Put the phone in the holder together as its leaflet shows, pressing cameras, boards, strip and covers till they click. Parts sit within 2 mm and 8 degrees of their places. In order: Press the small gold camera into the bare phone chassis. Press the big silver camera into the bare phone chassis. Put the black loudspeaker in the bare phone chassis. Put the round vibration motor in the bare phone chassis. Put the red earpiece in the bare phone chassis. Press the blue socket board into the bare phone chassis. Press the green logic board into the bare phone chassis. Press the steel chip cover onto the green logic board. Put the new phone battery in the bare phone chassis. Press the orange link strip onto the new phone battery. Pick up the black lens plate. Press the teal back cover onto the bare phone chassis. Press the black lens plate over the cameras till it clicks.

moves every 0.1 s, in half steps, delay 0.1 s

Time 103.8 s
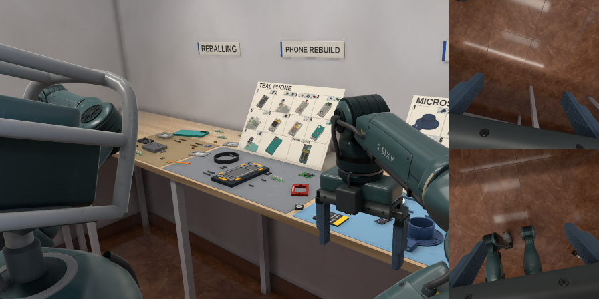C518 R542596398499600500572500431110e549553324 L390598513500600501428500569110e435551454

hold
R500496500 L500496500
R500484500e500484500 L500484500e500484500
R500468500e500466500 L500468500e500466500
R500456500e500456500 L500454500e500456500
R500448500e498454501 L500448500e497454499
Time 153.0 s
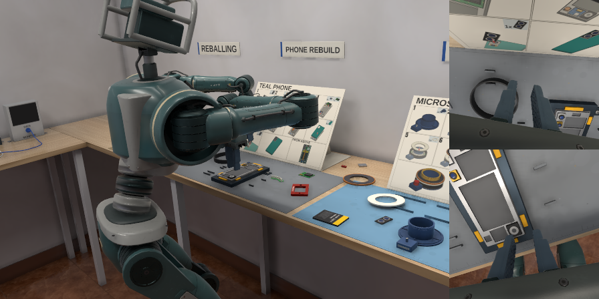C518 R498625584500600500552500414025e546566526 L514622650499600500553500415022e444566675

R548494416500588500500
R544500423500588500500
R541502429500588500500
R539500430500590500500
R540500431500590500500
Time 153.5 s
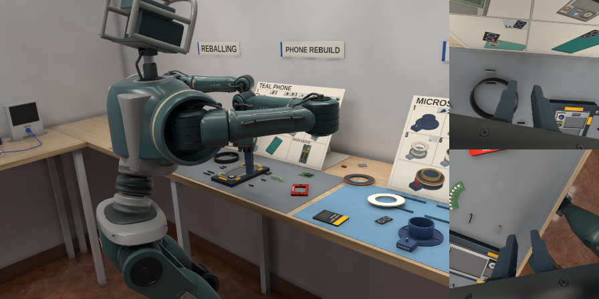C518 R511623562500600500474500404020e552566499 L514622650499600500553500415022e444566675

R539500434500588500500e494496410
R537500435500588500500e488496412
R537500435500588500500e480496414
R537500435500588500500
R539500434500588500500
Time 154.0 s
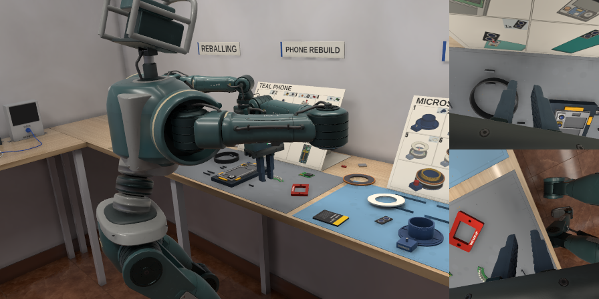C518 R521622544500600500410500456020e549565474 L514622650499600500553500415022e444566675

R540502431500588500500
R541500429500588500500
R541500424500588500500
R544500421500586500500
R546500422498580501500
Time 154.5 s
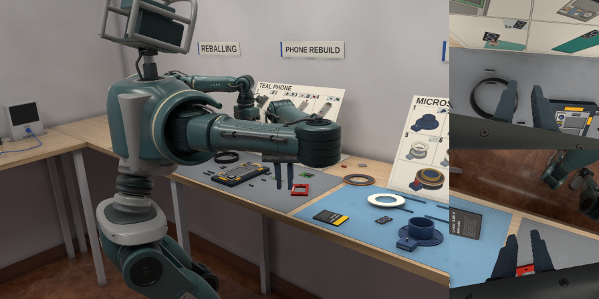C518 R532622525499600500408499538020e537566449 L514622650499600500553500415022e444566675

R543500425498570501500
R537500435499552498500
R528500448499536498500
R519500466500522500500
R511500481500512500500
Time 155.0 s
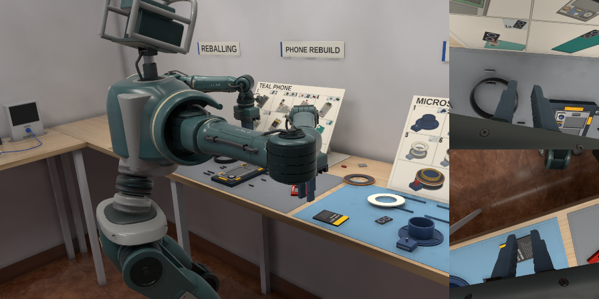C518 R543622506500600500444500583020e522566434 L514622650499600500553500415022e444566675

hold
hold
hold
B500500503
B500500512
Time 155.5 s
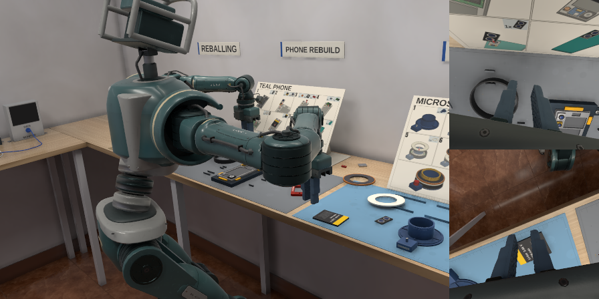C518 R544622504499600500449500586020e521566432 L514622650499600500553500415022e444566675

B500501525
B500502538
B500502549
B500503559
B500503566
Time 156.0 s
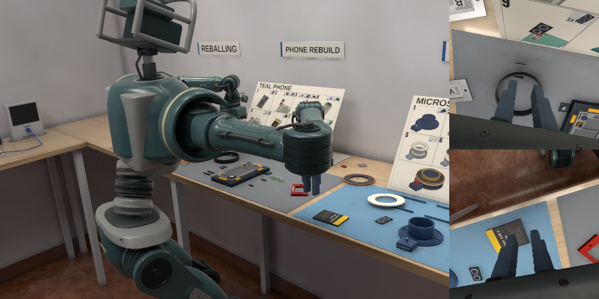C518 R548622519499600500438500578020e532566443 L499622660499600500564500423022e429566676

B500503571
B500503574
B500503575
B500503573
B500503568
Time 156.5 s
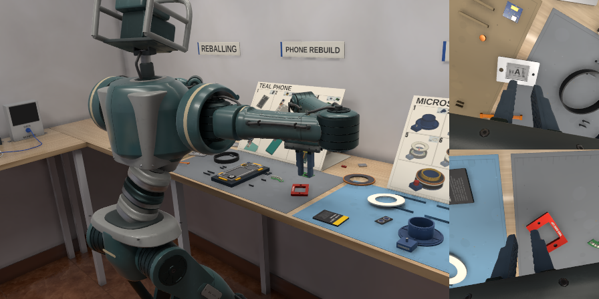C518 R550622551499600500419500558020e555566473 L464622673499600499582500443022e392566669

B500503561
B500502553
B500502542
B500501530
B500501517
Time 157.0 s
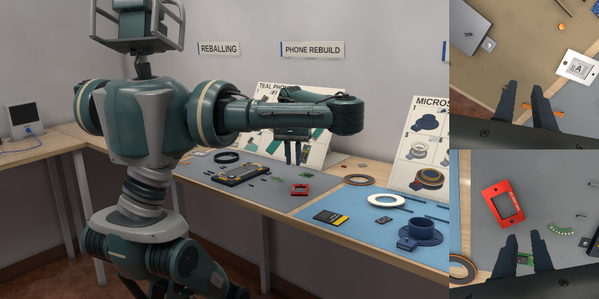C518 R545622574500600500408500540020e566566501 L436622676499600499592500461022e365566657

hold
hold
hold
hold
hold
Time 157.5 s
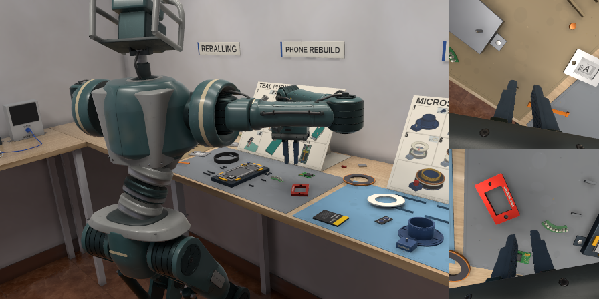C518 R544622576500600500408500539020e567566505 L433622676499600499593500463022e362566655

L514500511500506500500
L531500523500512500500
L549500536500524500500
L563502547500536500500
L572506552500542500500
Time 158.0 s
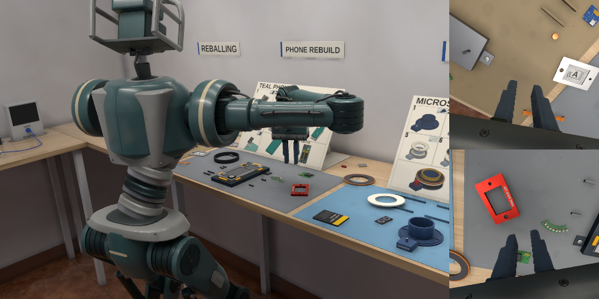C518 R544622576500600500408500539020e567566505 L440622681499600499589500454022e369566658

L569510551500540500500
L550522538502528499500
L528532522502514499500
L512528510
L504518503
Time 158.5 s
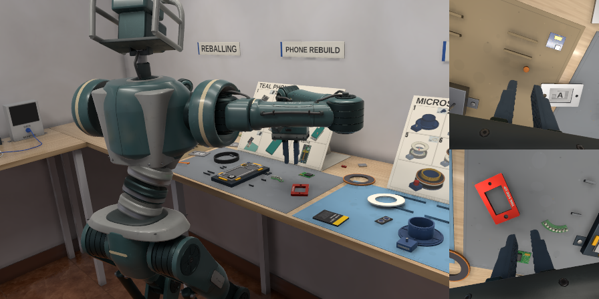C518 R544622576500600500408500539020e567566505 L455628692499600499571500430022e387568661

hold
L500502500
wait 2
L504518505
L508538507
L508550507500502500500
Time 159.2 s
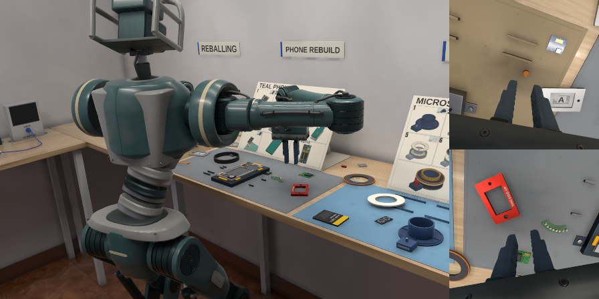C518 R544622576500600500408500539020e567566505 L456631693499600499572500430022e388570661

L505550506
L504536503
L502518499
L500506500
hold
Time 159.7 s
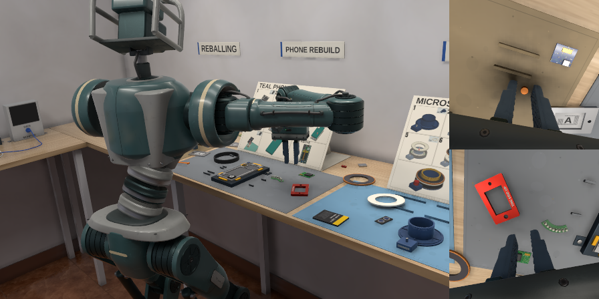C518 R544622576500600500408500539020e567566505 L457641694499600499571500429022e391575661

hold
L500500500
L499496498
L501494497
hold
L500498500
L500500500500500500478
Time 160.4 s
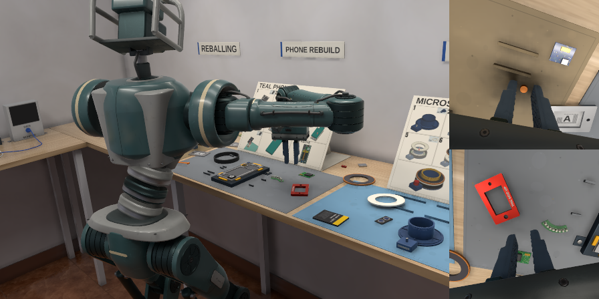C518 R544622576500600500408500539020e567566505 L457640694499600499571500429022e390574661

hold
hold
hold
hold
hold
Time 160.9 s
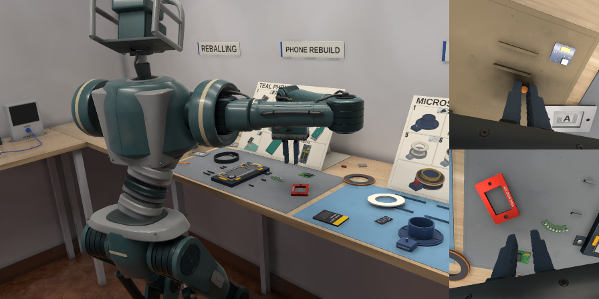C518 R544622576500600500408500539020e567566505 L457640694499600499571500429009e390574661

R511500504500512500500 L500480500
R524500508501528502500 L501458497
R534500510504546503500 L505436484
R539500512504560503500 L511426463
R540500514503572505500 L523440429
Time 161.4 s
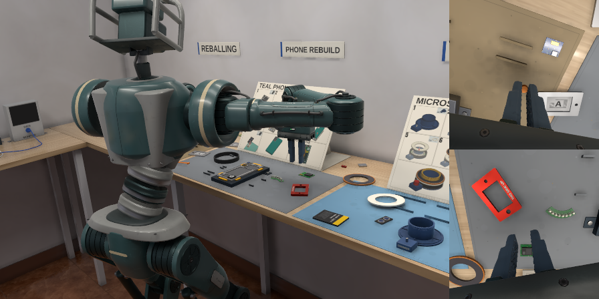C518 R549623578499600501417498556020e567566504 L458632692499600499571500430009e389571661

R541500516503582505500 L533464399498502501500e503480501
R541500516503586505500 L538484383498504501500e512488501
R537500517504584507500 L540496378e521496501
R536500518502584508500 L539502376500502500500e530500501
R537498517500586509500 L540500378e540502500
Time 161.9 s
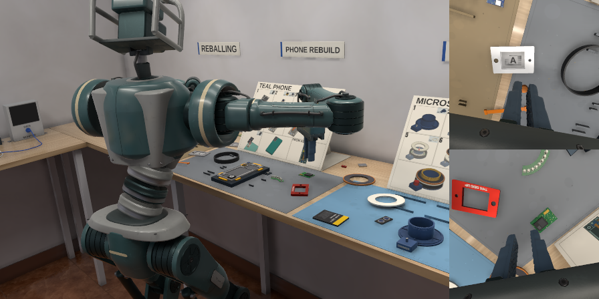C518 R561623583495600506487494599020e567566504 L467622662499600500570501428009e391566662

R537498517500586509500 L540500378498504501500e555498500
R539500521500584509500 L538500379e566500494
R545500524499584512500 L538500379e573500491
R554498529499580512500 L539500376499502498500
R570500539499556507500 L538500377499504498500
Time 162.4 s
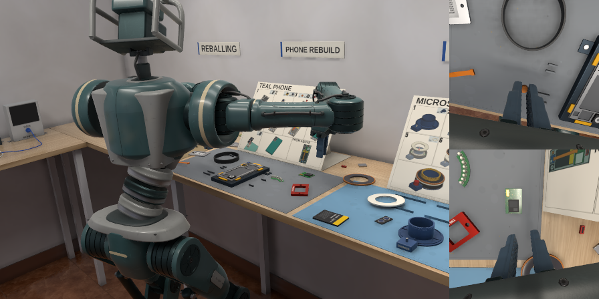C518 R571622588492599509557497582020e568567508 L476622632498600500568501427009e407566661

R588502548499528503500e513498563 L538502381
R590506552 L536510391
R580510545500502500500 L528522408
R555524531 L518536442498502501500
R533534517 L509544473
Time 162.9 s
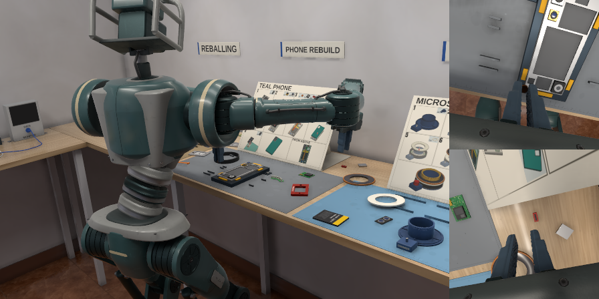C518 R594624601490599511578501563020e571567524 L486626600499600500567501425009e430567653

R515530508 L503536492
R504520503 L499522498
hold
L501502502
R500500500
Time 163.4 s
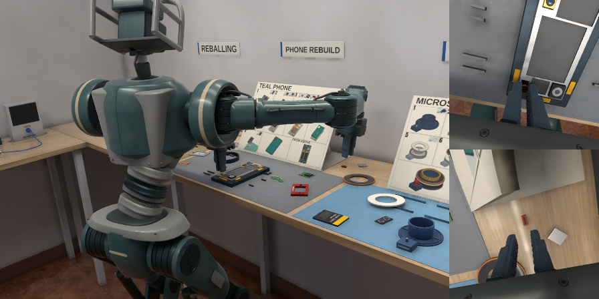C518 R597630602491599511577500563020e571569528 L486632598499600500566501425009e433572651

hold
hold
L500508500502502499500
L500514500
L500512500
L500508500
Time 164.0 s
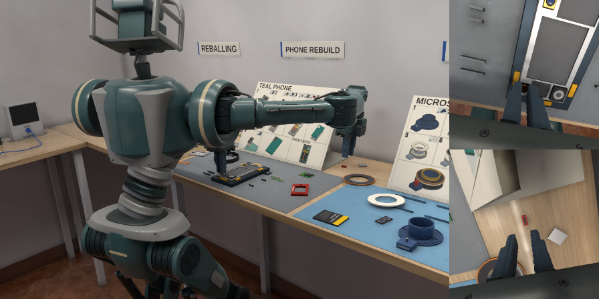C518 R597630602491599511577500563020e571569528 L486634598499600501565501424009e433572651

L500508500
L500508500
hold
hold
hold
L500500500500500500510
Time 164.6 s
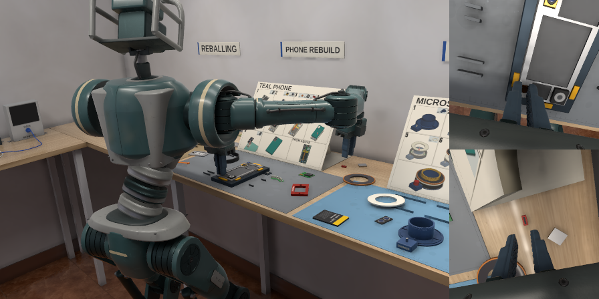C518 R597630602491599511577500563020e571569528 L486636598499600500565501424009e433573650

L500500500500500500507
hold
hold
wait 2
R498518505500498500500 L498482501
R495536513502496499500 L495464503500504500500
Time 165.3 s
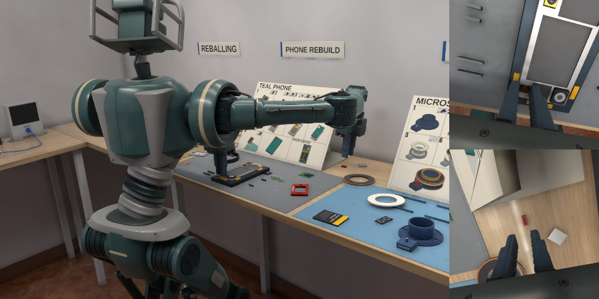C518 R597630603491599511577500564020e571569528 L486635598499600500565501424016e433573650

R495548513 L480448510500516500500
R497548508500498500500 L460444522500530500500
R499534503 L434458539500548500500
R499516503 L416478550501562502500
L414492551501562502500
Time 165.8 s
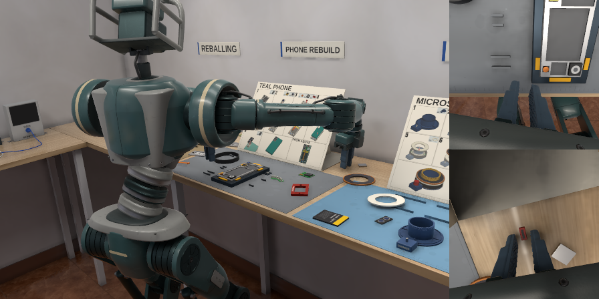C518 R596641605491599511576500565020e570573531 L475623605500600501541501409016e424566656

R500502500 L424498544500556500500
L437500535500542500500
L453500527499526503500
L471502519499514503500
L485502510501506502500
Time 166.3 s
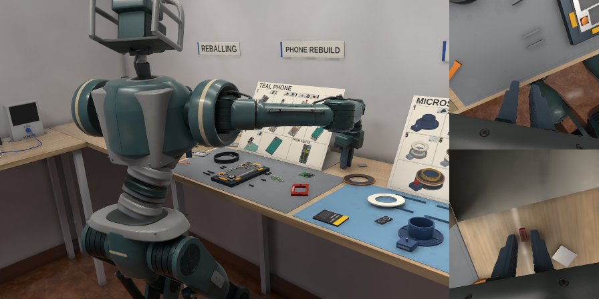C518 R596641605491599511576500565020e570573531 L458622615499600500503500400016e400566662

L493500504
L498500501500500500500
hold
hold
R500504500
R500506500
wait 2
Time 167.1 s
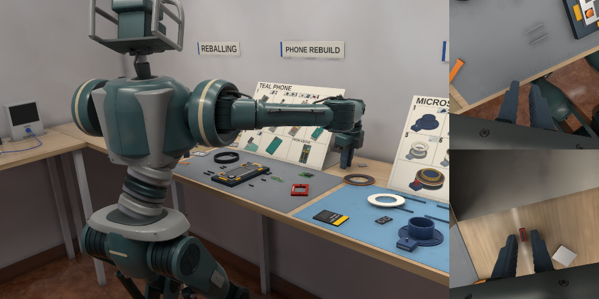C518 R596641605491599511576500565020e570573531 L456623616499600500501500400016e397566662

R500502500500502500500
R500498500500504500500
hold
R499498503
hold
R501498502500500500480
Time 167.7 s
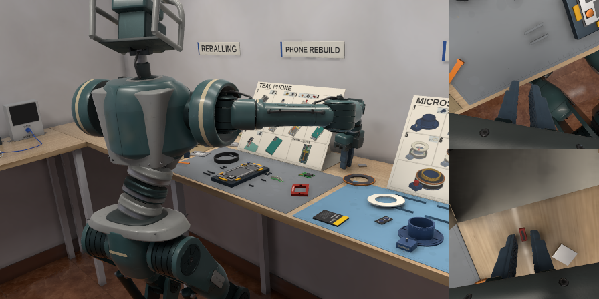C518 R596641605491599511577500564020e570573531 L457623616499600500501500400016e397566662

R500498500
hold
hold
hold
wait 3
R500482500 L503500519500504500500
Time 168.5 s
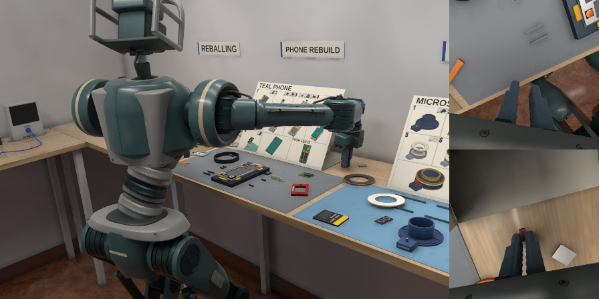C518 R596641605491599511577500564007e570573531 L457623616499600500501500400016e397566662

R501460497500496500500 L507500541500508500500
R502434490500480496500 L510498566500514500500
R501422475501458493500 L515498589500520500500
R499436443500436491500 L519500607500530500500
R491460418500422491500 L522500616500536500500
